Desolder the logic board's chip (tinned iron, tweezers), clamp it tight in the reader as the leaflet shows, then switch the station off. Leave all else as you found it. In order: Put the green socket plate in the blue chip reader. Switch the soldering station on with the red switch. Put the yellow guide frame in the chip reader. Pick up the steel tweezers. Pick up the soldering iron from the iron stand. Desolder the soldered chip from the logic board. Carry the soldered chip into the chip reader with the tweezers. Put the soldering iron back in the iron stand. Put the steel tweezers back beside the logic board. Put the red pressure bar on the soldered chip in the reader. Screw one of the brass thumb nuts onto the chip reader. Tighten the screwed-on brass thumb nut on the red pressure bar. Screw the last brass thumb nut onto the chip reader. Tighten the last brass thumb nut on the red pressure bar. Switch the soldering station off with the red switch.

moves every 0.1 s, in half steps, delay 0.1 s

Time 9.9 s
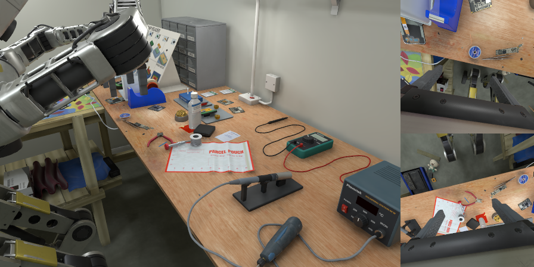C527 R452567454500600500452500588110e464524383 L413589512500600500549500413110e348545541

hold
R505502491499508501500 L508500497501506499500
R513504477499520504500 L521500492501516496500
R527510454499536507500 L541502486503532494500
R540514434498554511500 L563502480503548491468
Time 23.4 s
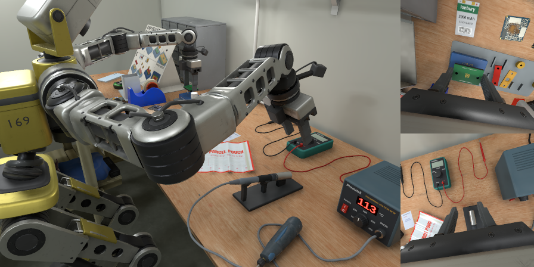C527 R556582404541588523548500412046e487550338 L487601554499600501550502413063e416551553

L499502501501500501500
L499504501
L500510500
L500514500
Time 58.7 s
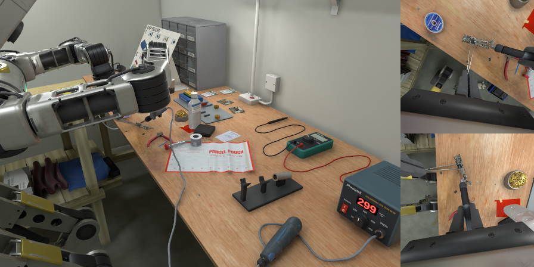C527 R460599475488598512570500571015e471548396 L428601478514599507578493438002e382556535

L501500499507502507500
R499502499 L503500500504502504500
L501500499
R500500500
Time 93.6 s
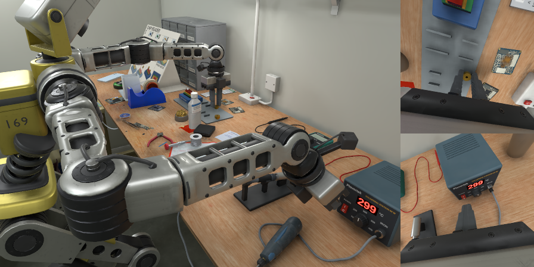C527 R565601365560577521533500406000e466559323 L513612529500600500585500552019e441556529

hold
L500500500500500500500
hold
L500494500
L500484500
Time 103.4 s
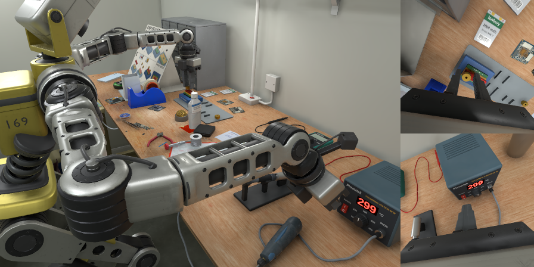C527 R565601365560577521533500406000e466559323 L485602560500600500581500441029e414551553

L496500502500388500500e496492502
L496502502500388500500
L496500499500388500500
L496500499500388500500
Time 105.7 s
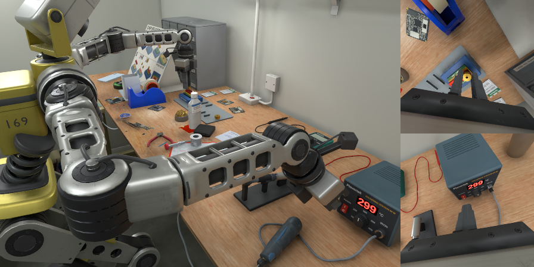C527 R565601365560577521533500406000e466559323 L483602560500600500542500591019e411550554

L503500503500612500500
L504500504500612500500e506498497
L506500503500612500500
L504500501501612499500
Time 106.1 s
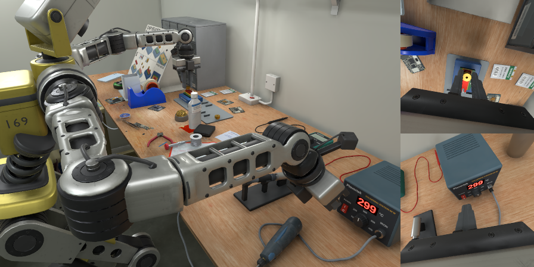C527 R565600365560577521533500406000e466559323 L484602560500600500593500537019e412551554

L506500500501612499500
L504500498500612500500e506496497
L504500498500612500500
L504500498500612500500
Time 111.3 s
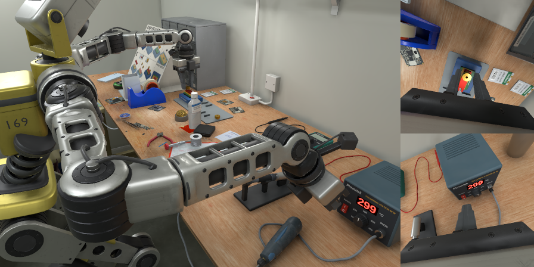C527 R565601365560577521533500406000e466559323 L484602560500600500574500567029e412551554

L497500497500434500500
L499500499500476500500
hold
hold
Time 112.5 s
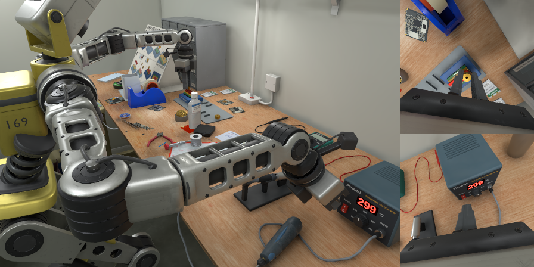C527 R565601365560577521533500406000e466559323 L483602560500600500542500591019e412551554

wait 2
L501500501499548499500e500494500
L503500503499594499500
L503500503500610500500
L504500501500612500500
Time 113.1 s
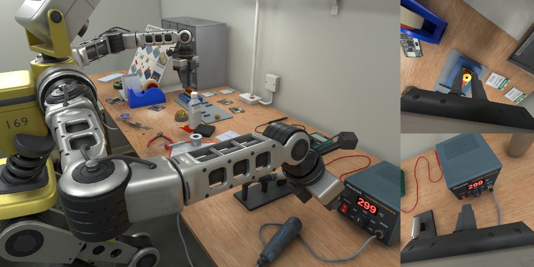C527 R565600365560577521533500406000e466559323 L483602560500600500577500564019e412551554

L504500501500612500500e504502498
L506500500500612500500
L506500500500612500500
L506500497500612500500e503500497
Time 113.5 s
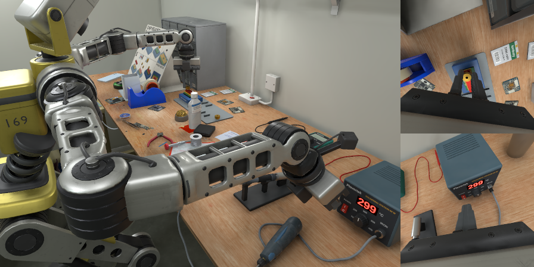C527 R565601365560577521533500406000e466558323 L484602560500600500599500486019e413551554

L506500497500612500500
L506500497500614500500
L504500496500614500500e501500499
L504500496499612499500
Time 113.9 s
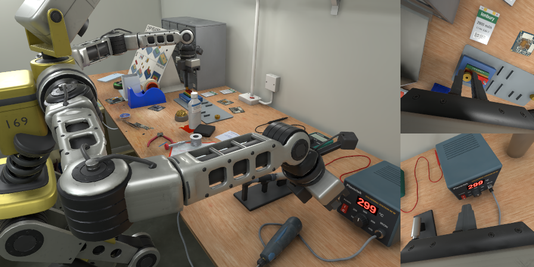C527 R565600365560577521533500406000e466559323 L485602560500600500555500417019e414552553

L503500494499612499500
L503500494500612500500e501496499
L500500494500612500500
L500500494500612500500
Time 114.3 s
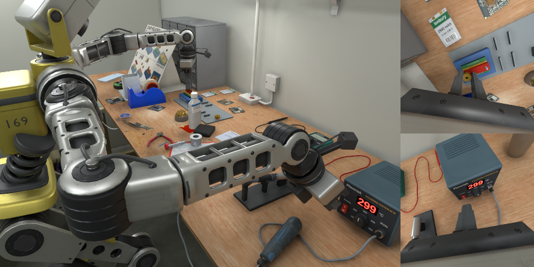C527 R565601365560577521533500406000e466559323 L485602559500600500475500403019e414552553

L498500496499612499500
L497500494499612499500e492500503
L496500496500612500500
L496500496500614500500
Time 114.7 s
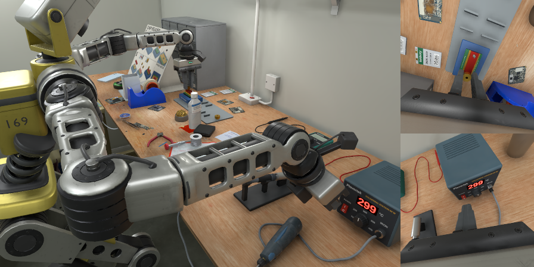C527 R565601365560577521533500406000e466559323 L485602558500600500412500453019e413552554

L497500497500614500500
L496500499500612500500e496496502
L496500499500612500500
L497500500500612500500
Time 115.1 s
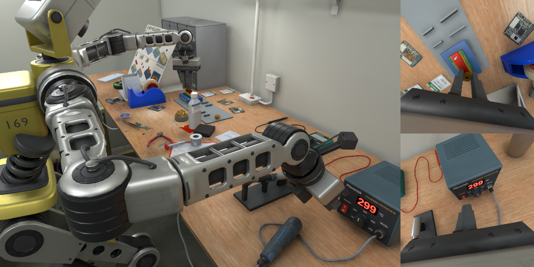C527 R565601365560577521533500406000e466559323 L484602558500600500406500535019e412552554

L496500502500612500500
L497500503499606501500e496500502
Re500492500 L499500501499566501500
L500500500500524500510
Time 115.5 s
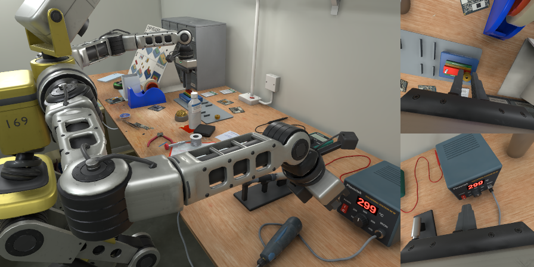C527 R565600365560577521533500406000e466559323 L483602559500600500457500591019e411553554

hold
hold
hold
L500500500500492500500
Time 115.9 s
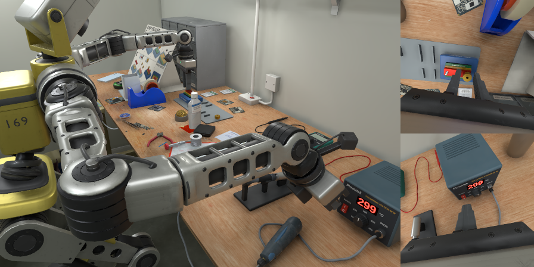C527 R565601365560577521533500406000e466559323 L483602559500600500462500592029e412553554

L500500497500452500500e500496500
L500500497500412500500
L503500497500392500500
L504502498500388500500e506494497
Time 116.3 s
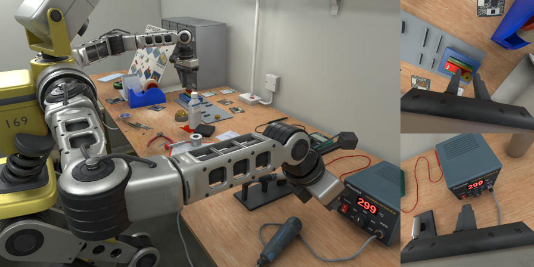C527 R565601365560577521533500406000e466559323 L483602558500600500426500567029e412553554

L504500498500388500500
L504498498499388499500
L506500500499388499500
L504500501500388500500e504498498
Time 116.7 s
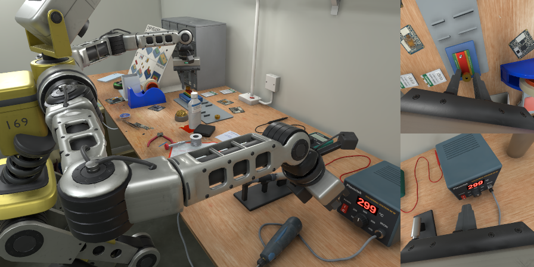C527 R565600365560577521533500406000e466559323 L484602558501600500401501490029e412552554

L504500501500388500500
L503500503500386500500
L502502504499386501500e506494497
L502500504499388501500
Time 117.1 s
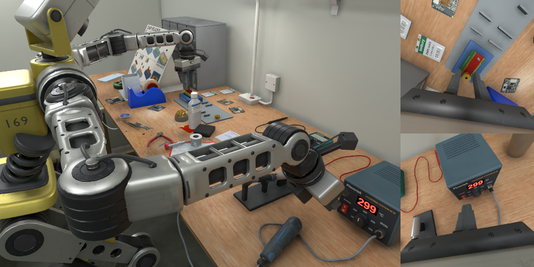C527 R565601365560577521533500406000e466559323 L485602559500600500441500419029e413553554

L502498504500388500500
L502500504500388500500
L500500506500388500500
L499500504500388500500e500492500
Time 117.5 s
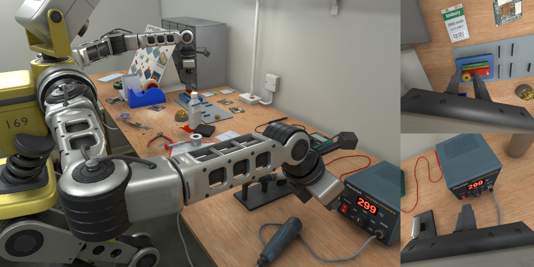C527 R565600365560577521533500406000e466559323 L485602560500600500521500402029e414552553

L497500503500388500500
L497498503500388500500
L496500502500388500500
L496502502500388500500
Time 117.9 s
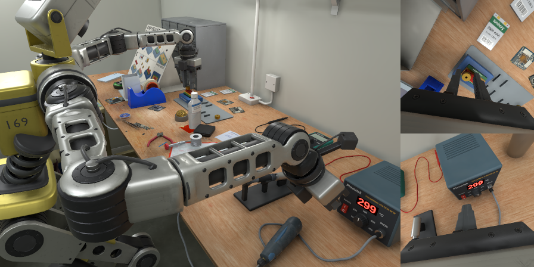C527 R565601365560577521533500406000e466559323 L485602560500600500587500450029e413551553

L494502500500388500500e494496503
L494500500500388500500
L494498500500388500500
L496502499500388500500e496498502
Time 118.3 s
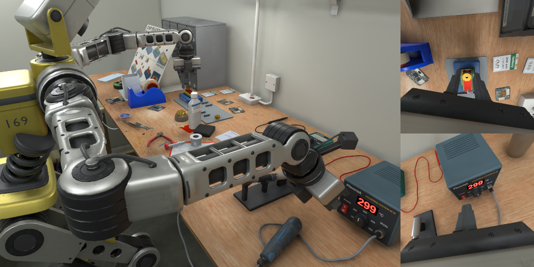C527 R565601365560577521533500406000e466559323 L484602560500600500595500531029e412551554

L497500497500388500500
L498498496500396500500
L499500499500434500500
L500500500500476500500
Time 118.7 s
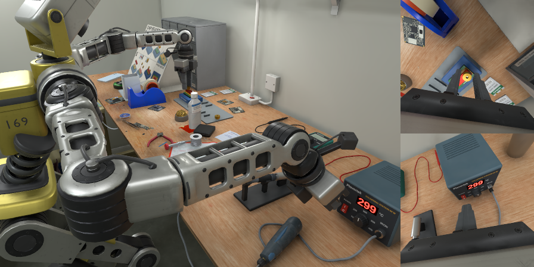C527 R565600365560577521533500406000e466559323 L483602560500600500547500588029e412551554

L500500500
hold
L500500500500500500484
hold
hold
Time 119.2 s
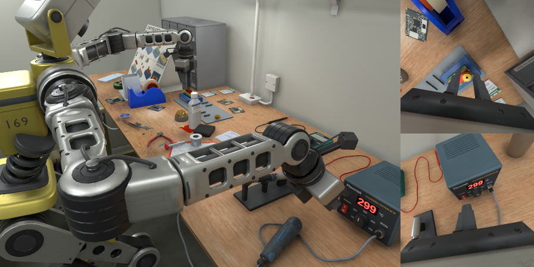C527 R565601365560577521533500406000e466559323 L483602560500600500543500590021e412551554

hold
hold
L499500499500500500493
L499500499500500500504
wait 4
L501500501500548500500e501494499
L501500501500594500500
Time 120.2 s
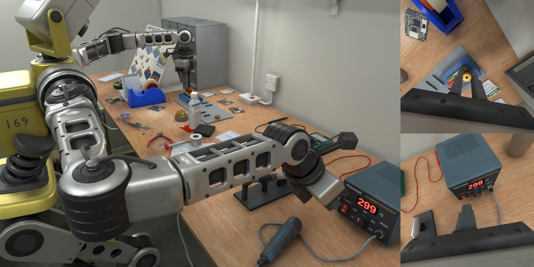C527 R565601365560577521533500406000e466559323 L483602560500600500542500591019e411551554

L503500503500610500500
L504500501500612500500
L504500501500612500500e504502498
L506500500500612500500
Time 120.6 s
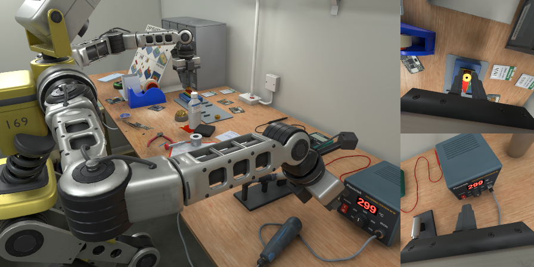C527 R565601365560577521533500406000e466559323 L484602560500600500593500537019e412551554

L504500498500612500500
L504500498500612500500e506496497
L506500497500612500500
L504500496500612500500
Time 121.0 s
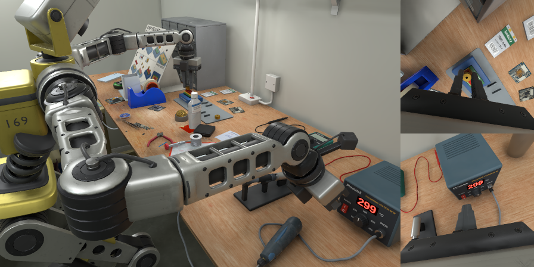C527 R565601365560577521533500406000e466559323 L485602560500600500590500456019e413551554

L504500496500614500500
L503500494500614500500e503502500
L503500494500612500500
L501500493500612500500
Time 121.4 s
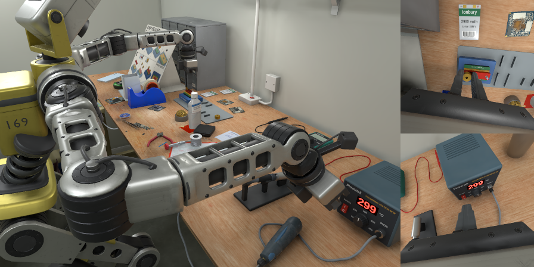C527 R565600365560577521533500406000e466559323 L485602560500600500527500404019e414552553

L500500494500612500500e500498500
L500500494500612500500
L497500494500612500500
L497500494500612500500
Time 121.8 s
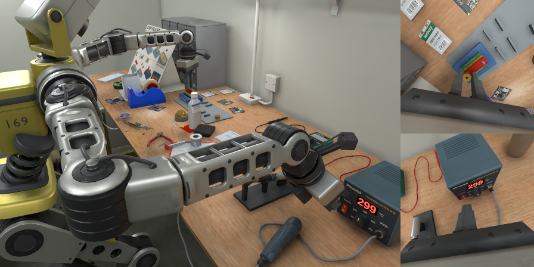C527 R565601365560577521533500406000e466559323 L485602559500600500447500415019e413552553

L496500496499612501500e496500502
L496500496499614501500
L496500499500614500500
L496500499500612500500e496496502
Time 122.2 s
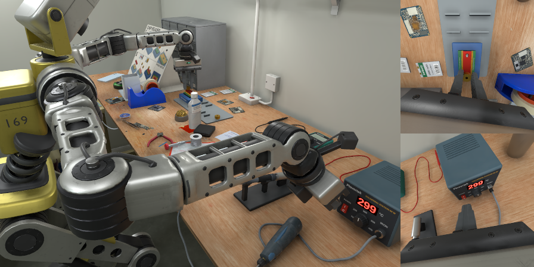C527 R565600365560577521533500406000e466558323 L484602558500600500401500483019e413552554

L496500502500612500500
L496500502500612500500
L497500503500612500500
L497500503500604500500
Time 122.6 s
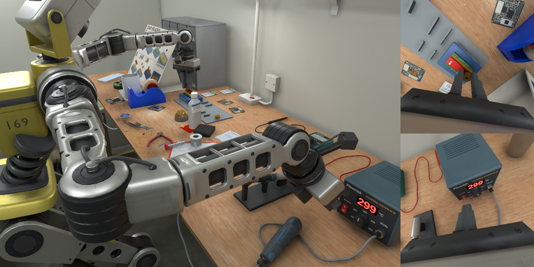C527 R565600365560577521533500406000e466559323 L483602558500600500422500562019e412553554

L499500501500566500500e496496502
L500500500500524500510
hold
hold
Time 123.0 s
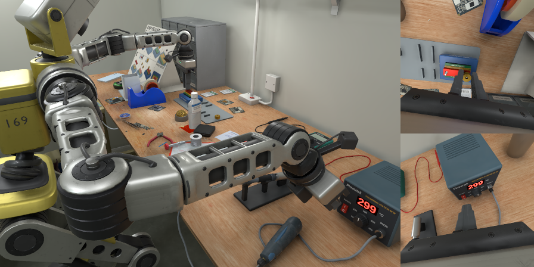C527 R565600365560577521533500406000e466558323 L483602559500600500461500592028e411552555

hold
L500500500500492500500
L501500499500454500500
L503500497500412500500
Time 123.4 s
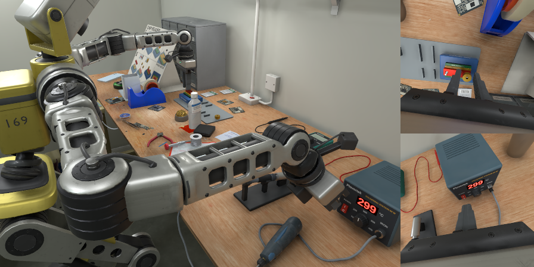C527 R565601365560577521533500406000e466558323 L483602559500600500459500591029e411553555

L503500497500392500500
L503500497500388500500e501498499
L504500498500388500500
L506500500500388500500e507492496
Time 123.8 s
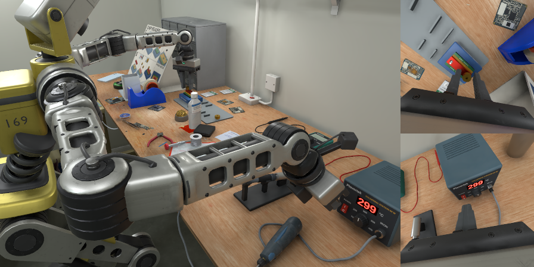C527 R565600365560577521533500406000e466558323 L484602558500600500409500541029e412553554

L504500501500388500500
L504498501499388499500
L504498501499388499500
L503502503500388500500e504496498
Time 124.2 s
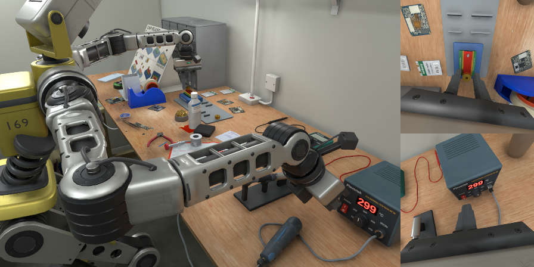C527 R565600365560577521533500406000e466560323 L485602558500600500409500460029e413552554

L503500503500388500500
L502500504500388500500
L502502504499388501500
L502500504500388500500e501494499
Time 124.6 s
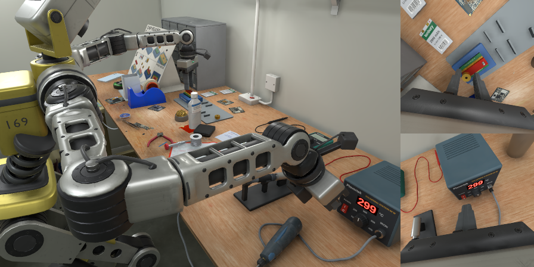C527 R565601365560577521533500406000e466559323 L485602559500600500469500405029e413552553

L499500504500388500500
L497498506500388500500
L496500504500386500500
L497500503500388500500e496496502
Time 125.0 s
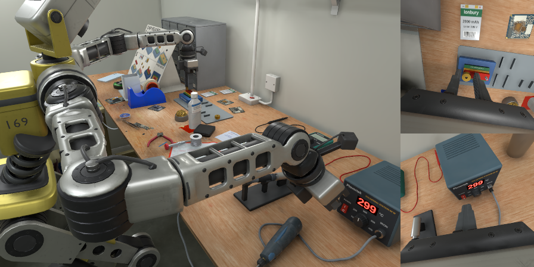C527 R565601365560577521533500406000e466559323 L485602560500600500550500413029e414552553

L496500502500388500500
L496500502500388500500
L496502502500388500500
L496500502500388500500e496496502
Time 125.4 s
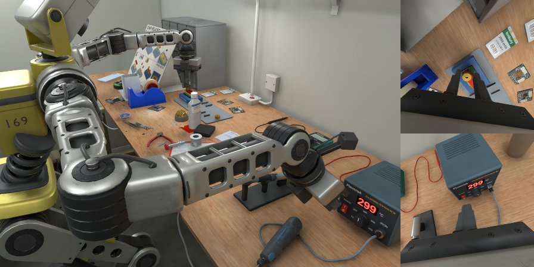C527 R565601365560577521533500406000e466559323 L484602560500600500598500479029e413552554

L496500499499388499500
L497498497500388500500
L496500496500388500500e496494502
L497500497500394500500
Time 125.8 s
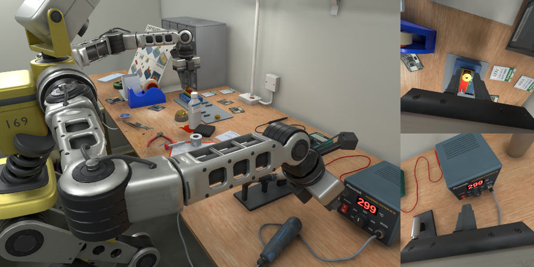C527 R565601365560577521533500406000e466559323 L484602560500600500581500559029e412551554

L499500499500434500500
L500500500500476500500
hold
L500500500
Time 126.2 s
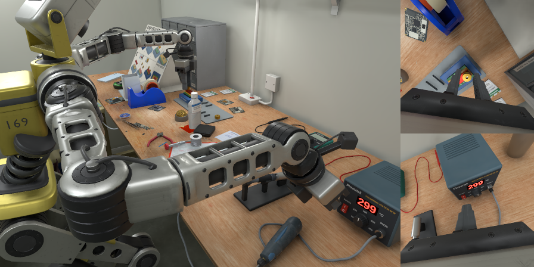C527 R565600365560577521533500406000e466559323 L483602560500600500542500591029e411551554

L500500500500500500484
hold
hold
hold
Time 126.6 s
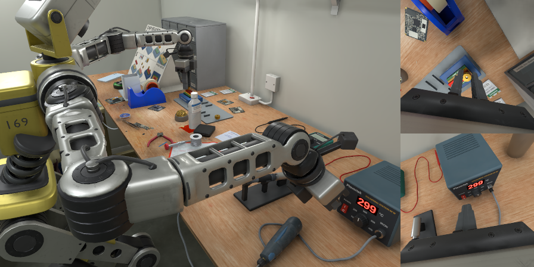C527 R565601365560577521533500406000e466559323 L483602560500600500542500591019e411551554

L500500500500502500493
L500500500500502500504
L499500499500500500500
hold
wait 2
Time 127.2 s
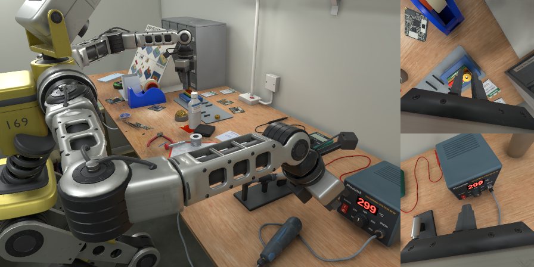C527 R565601365560577521533500406000e466559323 L483602560500600500543500590019e411551554

hold
L500502500500520500490
L501506501500558500500
L501510501500584500500
L503510500500594500500
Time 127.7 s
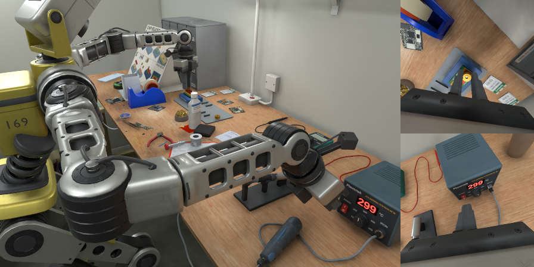C527 R565600365560577521533500406000e466559323 L483602560501600500566499575019e411551554

L503510500499594501500
L503510500499594501500
L503510500500594500500
L504510498500596500500
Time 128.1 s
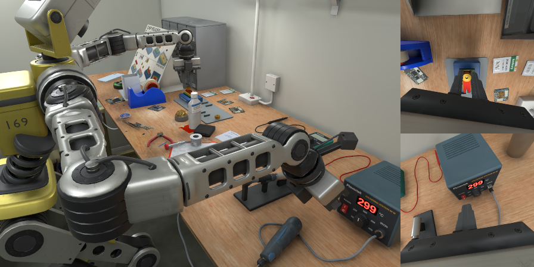C527 R565601365560577521533500406000e466559323 L484602561501600500599499516019e412553554

L504510498501596501500
L504510498501594501500
L503510497500594500500
L503508497499594501500
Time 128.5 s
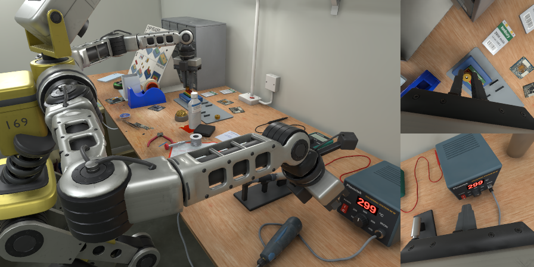C527 R565601365560577521533500406000e466559323 L485602560501600500586500449019e413554554

L503510497499594501500
L503510494500594500500
L501508496500594500500
L501510496500596500500
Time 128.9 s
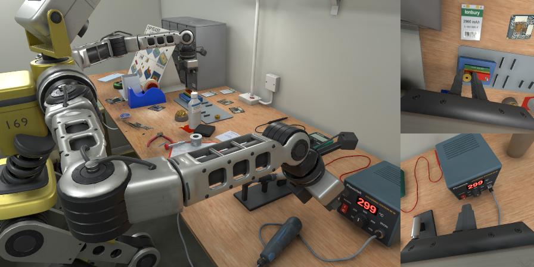C527 R565600365560577521533500406000e466559323 L485602560501600500533500406019e414555553

L501510496500596500500
L500510494500594500500
L500510494500594500500
L498510496499588501500
